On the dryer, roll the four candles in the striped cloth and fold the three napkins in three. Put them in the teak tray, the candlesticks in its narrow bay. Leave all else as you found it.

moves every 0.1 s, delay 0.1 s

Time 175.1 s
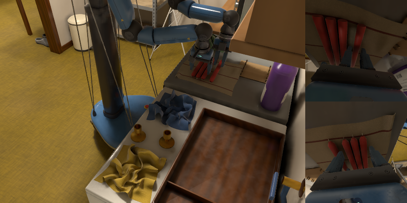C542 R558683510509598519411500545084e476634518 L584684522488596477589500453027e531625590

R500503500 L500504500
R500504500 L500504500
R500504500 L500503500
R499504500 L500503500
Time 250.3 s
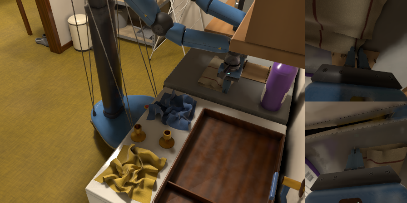C542 R583690477501600500411501546002e509619504 L612688525500600500546500589013e553609574

R498502500 L498503498
R498502500 L498503497
R498502501 L497503497
L498503499500500500500
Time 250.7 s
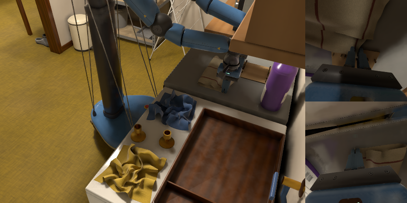C542 R583690478501600500411501546002e508620504 L612688524500600500546500589013e553608574

R499502500
L499503500
hold
hold
R500502500500500501497 L499503501500500501496
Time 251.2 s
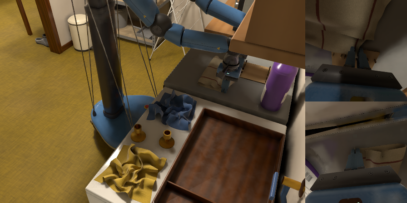C542 R582690478501600500411501546002e507621504 L612688524500600499546500589013e553609574

L500503502
hold
R499502500500501500504 L500502501501500500500
L499502501501500500497
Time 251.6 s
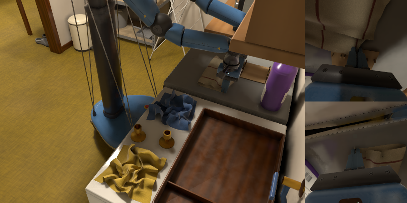C542 R582690478500600500411500546002e508620504 L612688524500600499546501589008e553609574

R500502499500500500500
L499503501500500500497
hold
hold
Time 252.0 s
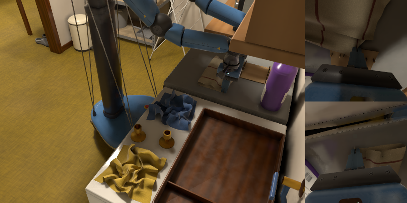C542 R582690478500600500411500546002e508620504 L612688524501600499546500589003e552610575

L500503500501500501504
hold
hold
hold
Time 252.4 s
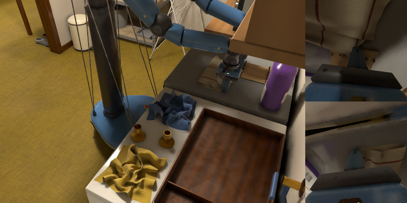C542 R582690478500600500411500546002e508620504 L612688524500600500546500589003e553609574

hold
hold
R500501500 L499502501
R500500500 L499500501
R499498500 L500499501
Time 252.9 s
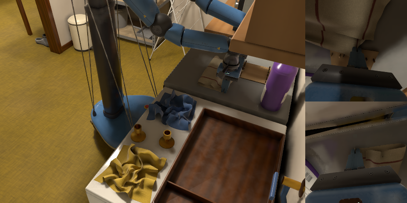C542 R582690478500600500411500546002e508620504 L612688524500600499546500589003e553609574

R499496500 L500497501
R499495500 L500494501
R498495500 L499494501
R498495501 L499494501
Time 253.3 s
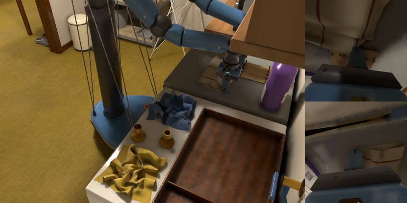C542 R582688478500600500411500546002e507621504 L612687524500600500546500589003e552610575

R498495501 L499495502500500499500
R499495501 L500494501499500498500
R499495500 L499495501499500497500
R498495501 L499495502499500497500
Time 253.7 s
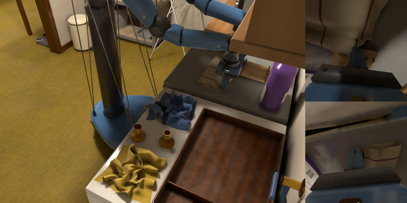C542 R582686478500600500411500546002e506622505 L611685525501600499546500589003e550613576

R497495501 L499495502499500497500
R497495501 L499495502499500497500
R497495501 L498495502499500497500
R497496501 L498495502499500497500
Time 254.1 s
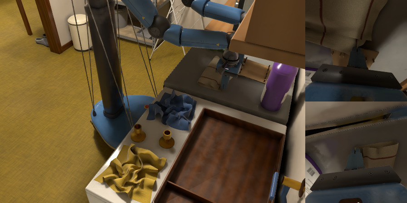C542 R581685479500600500411500546002e505623505 L611683525505600497546500589003e547618579

R497497501 L498496502499500498500
R497497500 L499497502499500498500
R498498500
L500499501
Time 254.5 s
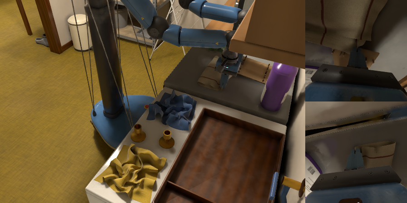C542 R580683479500600500411500546002e504624506 L610681526508600495546501589003e544621581

hold
hold
hold
hold
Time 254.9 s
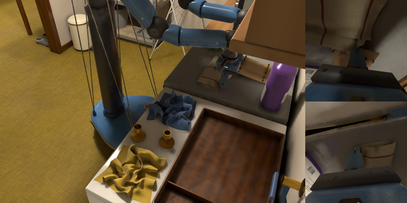C542 R580683479500600500411500546002e504624506 L610681526508600495546501589003e544622581

hold
hold
R500500499 L501500500
R500501499 L502501500501500500500
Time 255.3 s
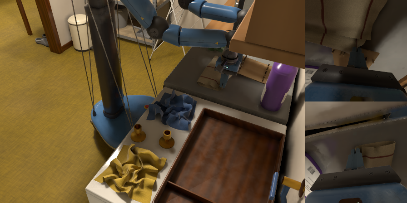C542 R580683479500600500411500546002e504624506 L610681526508600495546501589003e544622581

R501501499 L502502499501499501500
R501502499 L502503499501499501500
R502503499 L503504499501500501500
R502503500 L503504499501500502500
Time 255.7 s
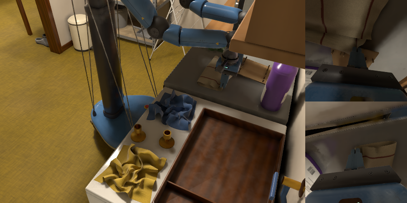C542 R580683479500600500411500546002e505623505 L610682526507600496546500589003e545620580

R502502500 L502504500502500502500
R501502500 L502504499
R501502499 L501504499501500501500
R501502499 L501504499501500502500
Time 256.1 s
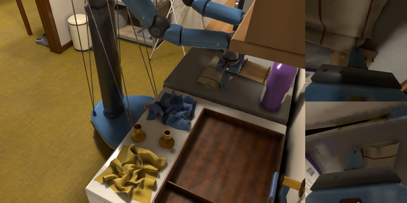C542 R581685479500600500411500546002e506623505 L612684525505600498546500589003e548616578

R501502500 L502504500501500502500
R501502500 L502505500
R501502500 L502504500501500501500
R501501500 L501503500
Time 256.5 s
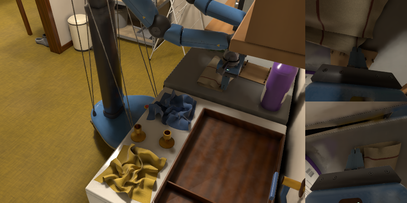C542 R582686479500600500411500546002e506622505 L612687525502600499546500589003e551612576

R500501500 L501502500
R500501500 L500502501500500501500
hold
hold
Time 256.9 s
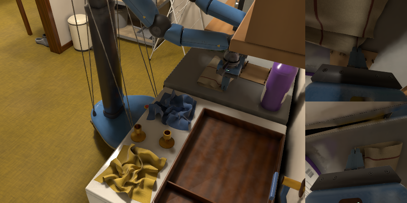C542 R582687479500600500411500546002e507622505 L613688525501600500546500589003e553609575

L500500500501499500510
hold
hold
hold
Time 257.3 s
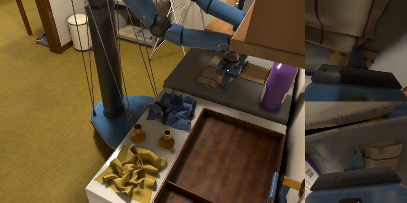C542 R582687479500600500411500546002e507622505 L613688525500600500546500589003e553609574

L500499500
L500499500
hold
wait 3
L498500501
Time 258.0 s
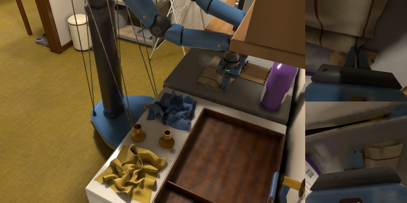C542 R582687479500600500411500546002e507622505 L613688525500600500546499589013e553609574

L496500503
L495500503
L495500502
L497499501
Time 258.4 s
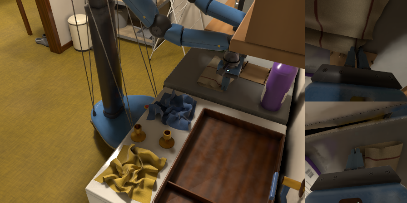C542 R582687479500600500411500546002e507622505 L611688525500600500546499589013e551612575

hold
hold
hold
hold
L500500500500500500496
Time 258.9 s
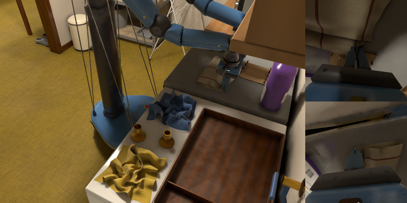C542 R582687479500600500411500546002e507622505 L611688526500600500546499589013e551613576

hold
hold
hold
hold
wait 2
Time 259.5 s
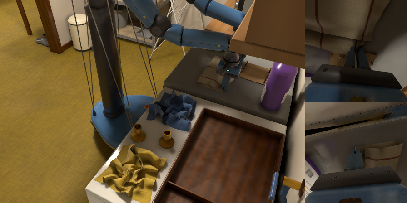C542 R582687479500600500411500546002e507622505 L611688526500600500546499589013e551612576

L499499501500500500497
hold
hold
L500500500
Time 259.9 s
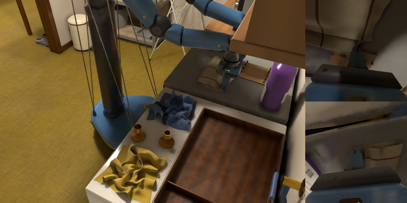C542 R582687479500600500411500546002e507622505 L611688526500600500546500589002e550613576

L500500500500500500497
hold
hold
L500500501500500500504
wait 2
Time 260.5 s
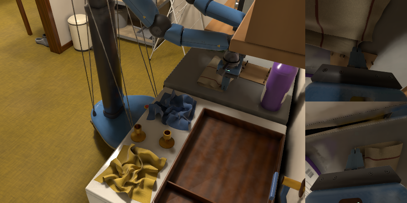C542 R582687479500600500411500546002e507622505 L611688526500600500546500589002e551613576

hold
hold
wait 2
L500499500499500498500
L500499500498500496500
